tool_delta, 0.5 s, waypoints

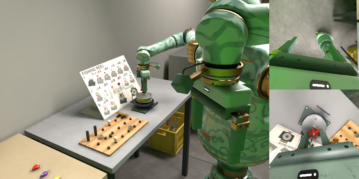R 35 543 1335, 0 100 0, 21 0 -98, 37. L 141 270 393, 0 100 0, -29 0 96, 110. Base. Camera 670, -1 38 92, 100 4 0

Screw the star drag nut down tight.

R500501501500500425510 L500500500 B500500500
